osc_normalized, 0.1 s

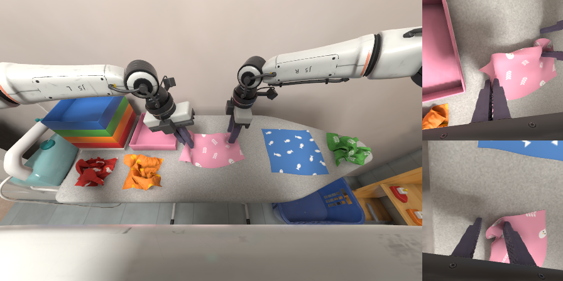R 485 -80 897, 0 9 -100, -100 0 0, 45. L 419 78 927, 0 -26 -97, 0 -97 26, 3. Base. Head 0 55. Camera 142 0 1346, 57 0 -82, 0 -100 0

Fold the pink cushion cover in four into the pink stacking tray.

[0.000, 0.000, 0.000, 0.000, 0.000, 0.000, 0.53, 0.000, 0.000, 0.000, 0.000, 0.000, 0.000, 0.97, 0.000, 0.000, 0.000, 0.000, 0.000]
